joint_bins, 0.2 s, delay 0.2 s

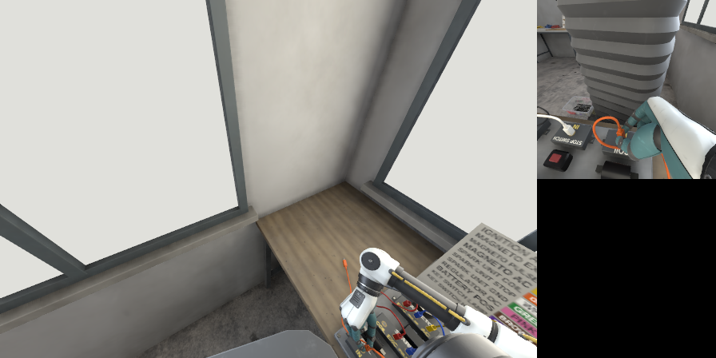R joints -27 55 119 94 -101 -60, 112 -307 73, -60 -7 -80, -12 99 1, 1, tips 18 35 124, 16 56 125, 6 45 63, -10 43 56, -22 42 51. Torso joints 442. Base. Camera 91 -27 737, 75 -20 -63, -25 -97 0

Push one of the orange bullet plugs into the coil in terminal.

128 125 127 125 126 127 0 128 128 128 128 128 128 128 128 128 128 128 128 128 128 128 128 128 128 128
